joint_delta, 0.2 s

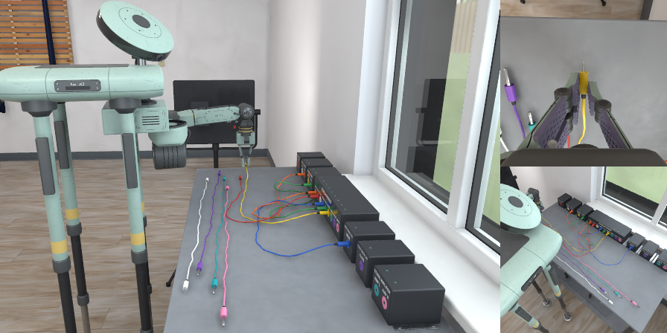R joints -93 96 86 89 -96 -93 -77, 602 418 51, 0 0 -100, 99 -16 0, 10. Torso joints 590. Base. Camera 155 -1431 597, 24 93 -29, 97 -25 0

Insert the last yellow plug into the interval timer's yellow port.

R511512481518486483537490 B500500500
